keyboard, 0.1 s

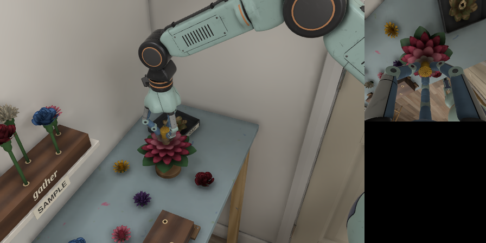R -68 630 710, 0 100 0, 100 0 5, 22, tips 0 -19 146, 17 9 147, -16 10 146. Base. Camera 790, -2 65 76, 100 3 0

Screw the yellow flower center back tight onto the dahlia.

> x15 thumb 0 -3 1 index 4 3 2 middle -3 2 2
